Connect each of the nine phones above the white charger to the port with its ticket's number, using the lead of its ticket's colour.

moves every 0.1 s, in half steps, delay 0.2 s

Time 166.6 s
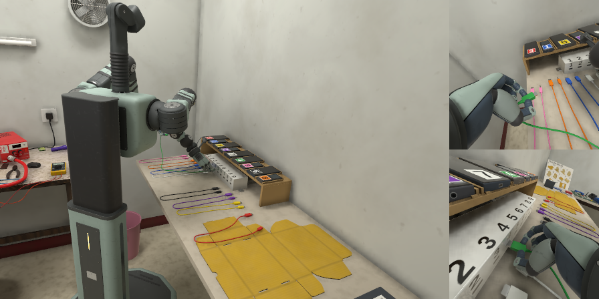C520 R496660600548585521542499409004t512527590i518550593m505538552r491536547e464564587 L430629644538586467436500423003t515473590i515452591m506462552r491464547e388533607

R500496503
R500496503
R500496503
R500496503
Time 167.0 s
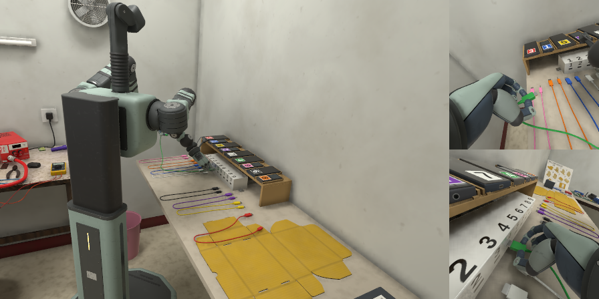C520 R496659600548585521542499409004t513527590i518550593m505538552r491536547e463563587 L430629644538586467436500423003t515473590i515452591m506462552r491464547e389533607

R500496503
R500496503
R501500502
R503506500
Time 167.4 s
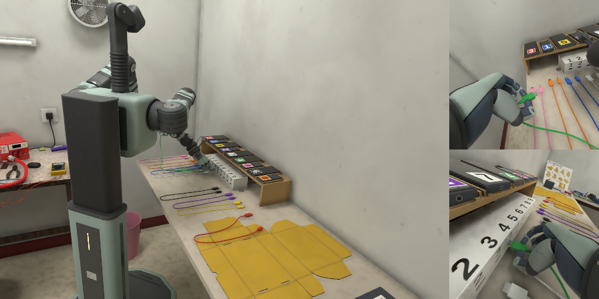C520 R496659601548585521542499409004t513527590i518550593m505538552r491536547e463563587 L430629644538586467436500423003t515473590i515452591m506462552r491464547e389533607

R504506502
R504504502
hold
hold
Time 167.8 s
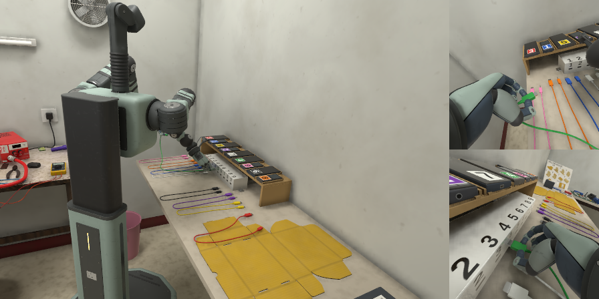C520 R496659601548585521542499409004t513527590i518550593m505538552r491536547e463564587 L430629644538586467436500423003t515473590i515452591m506462552r491464547e389533607

hold
hold
hold
R505500504504500502500t504520488i502480486m500500501
R507500503507502503500t505526483i503476480
